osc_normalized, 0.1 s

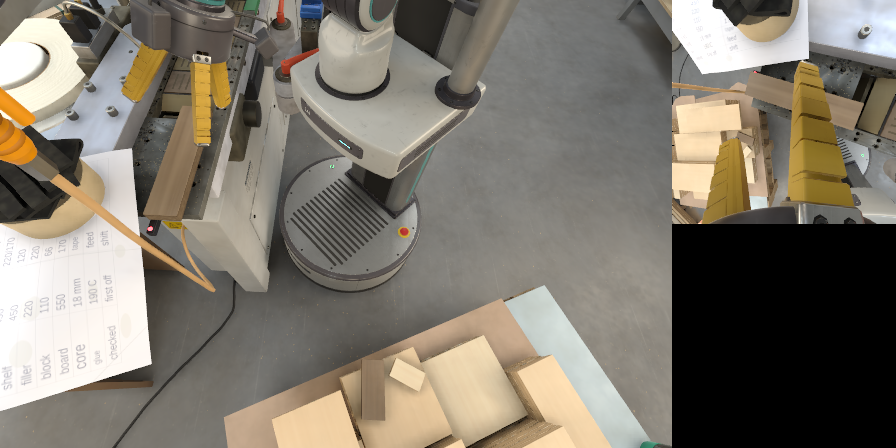R 395 3 710, 46 0 -89, -22 -97 -12, 101. Camera 469 378 1039, -32 -31 -90, -74 68 3

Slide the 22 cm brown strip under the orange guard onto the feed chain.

[0.000, 0.000, 0.000, 0.000, 0.000, 0.000, -1.00]
